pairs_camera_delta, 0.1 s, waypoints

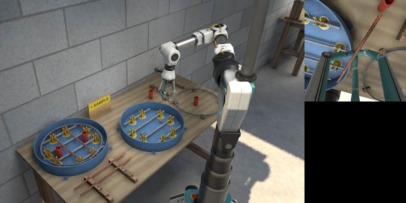R 77 -18 1734, -11 84 53, 83 -21 51, 0, tips 0 -5 199, 4 3 200, -4 3 200. Base. Camera 1073, 4 -82 -57

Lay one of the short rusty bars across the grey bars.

position x=+4 y=+64 z=-59 rotation rx=-0.4 ry=-12.1 rz=-7.5 grip=+15 thumb thumb_x=+0 thumb_y=+14 thumb_z=-5 index index_x=-18 index_y=-11 index_z=-9 middle middle_x=+18 middle_y=-11 middle_z=-9 | base forward=+0 left=+0 turn_left=+0.0
